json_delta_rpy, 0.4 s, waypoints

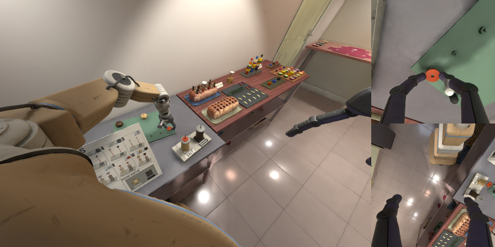R 375 -165 439, 0 0 -100, 0 100 0, 126, tips 0 -74 146, 0 74 147. L 490 404 38, 14 2 -99, -19 98 0, 25, tips 0 20 146, 0 -22 146. Base. Head 30 48. Camera 85 41 678, 58 33 -75, 50 -87 0

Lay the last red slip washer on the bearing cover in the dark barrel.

{"right": {"position": {"x": -0.1, "y": -0.7, "z": -0.1}}, "left": {"position": {"x": 12.8, "y": -94.7, "z": 102.7}, "rotation": {"roll": 0.4, "pitch": -0.3, "yaw": 4.6}, "grip": 0.08, "thumb": {"thumb_x": 0.0, "thumb_y": -9.6, "thumb_z": -3.0}, "index": {"index_x": 0.0, "index_y": 12.5, "index_z": -4.4}}, "base": {"forward": 0.0, "left": -0.1, "turn_left": 0.0}}
